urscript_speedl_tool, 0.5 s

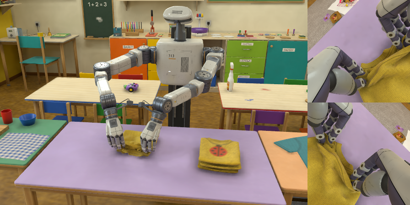R -162 717 1263, 13 98 12, 21 8 -97, 0, tips 16 39 125, 24 52 126, 4 54 125, -13 47 122, -28 49 109. L -43 716 1232, -9 98 15, 47 -9 88, 0, tips 15 -39 125, 21 -54 127, 4 -54 125, -13 -48 122, -28 -49 109. Camera 752, 0 37 93, 100 1 0

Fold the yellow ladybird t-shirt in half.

speedl(in_tool([-0.001, 0.008, -0.004, -0.02, 0.00, 0.00]), a=5) # right
rq_move(255) # right
set_thumb([-0.006, -0.062, 0.027]) # right
set_index([0.004, 0.047, 0.014]) # right
set_middle([-0.001, 0.035, 0.008]) # right
set_ring([0.000, 0.027, 0.002]) # right
set_little([-0.004, 0.033, 0.002]) # right
speedl(in_tool([-0.002, -0.007, -0.004, 0.03, 0.00, 0.00]), a=5) # left
rq_move(255) # left
set_thumb([-0.005, 0.059, 0.025]) # left
set_index([0.003, -0.050, 0.015]) # left
set_middle([-0.001, -0.034, 0.007]) # left
set_ring([0.000, -0.023, 0.002]) # left
set_little([-0.004, -0.025, 0.003]) # left
